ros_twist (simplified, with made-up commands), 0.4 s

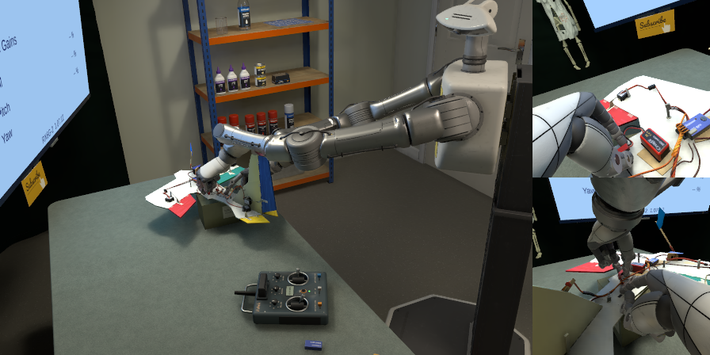R 746 202 102, 11 61 -79, 99 -5 10, 0, tips 27 86 102, 31 118 131, 5 43 69, -11 41 63. L 880 230 125, 26 -17 -95, -56 -83 0, 2, tips 17 -38 134, 17 -63 135, 7 -49 68, -11 -47 60. Camera 8 1529 909, 39 -81 -43, -91 -41 -6

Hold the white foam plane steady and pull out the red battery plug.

right_twist: {linear: {x: 0.000, y: 0.000, z: 0.000}, angular: {x: 0.00, y: 0.00, z: 0.00}}
right_gripper: {position: 0.000}
right_thumb: {thumb_x: 0.000, thumb_y: 0.000, thumb_z: 0.000}
right_index: {index_x: 0.000, index_y: 0.000, index_z: 0.000}
right_middle: {middle_x: 0.000, middle_y: 0.000, middle_z: 0.000}
right_ring: {ring_x: 0.000, ring_y: 0.000, ring_z: 0.000}
left_twist: {linear: {x: 0.000, y: 0.000, z: 0.000}, angular: {x: 0.00, y: 0.00, z: 0.00}}
left_gripper: {position: 0.013}
left_thumb: {thumb_x: -0.002, thumb_y: 0.014, thumb_z: 0.001}
left_index: {index_x: 0.000, index_y: -0.003, index_z: 0.002}
left_middle: {middle_x: -0.002, middle_y: 0.005, middle_z: 0.027}
left_ring: {ring_x: 0.000, ring_y: 0.004, ring_z: 0.019}
